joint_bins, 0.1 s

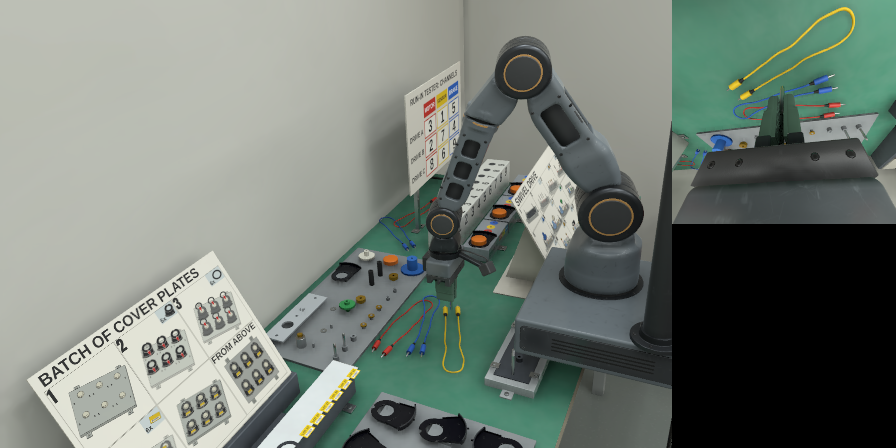R joints -15 24 136 1 20 13, 361 79 121, 0 1 -100, -1 100 1, 5. Torso joints 580. Base. Camera -70 1155 878, 49 -75 -44, -86 -50 -11

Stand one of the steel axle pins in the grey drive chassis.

130 127 135 128 122 126 0 128 128 128 128
